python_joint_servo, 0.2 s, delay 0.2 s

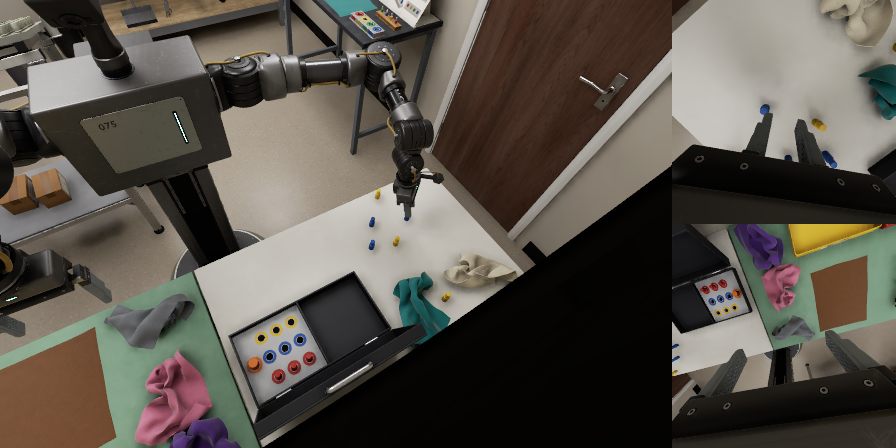R joints 143 8 -132 79 -73 57 148, 547 -175 1304, 0 0 -100, 0 -100 0, 110. L joints 94 83 -106 97 -70 -13 146, 427 635 945, 19 17 -97, 67 -74 1, 32. Torso joints 789. Base. Camera 880 98 1835, -47 28 -84, 45 89 5
right.servo_j([2.500, 0.145, -2.311, 1.375, -1.278, 0.997, 2.590])
right.gripper.move(0.110)
left.servo_j([1.645, 1.442, -1.850, 1.699, -1.215, -0.229, 2.539])
left.gripper.move(0.032)
torso.move(0.789)
base.move(0.000, 0.000, 0.000)

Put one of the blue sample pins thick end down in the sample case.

right.servo_j([2.501, 0.146, -2.311, 1.376, -1.278, 0.997, 2.591])
left.servo_j([1.513, 1.460, -1.898, 1.620, -1.031, -0.232, 2.484])
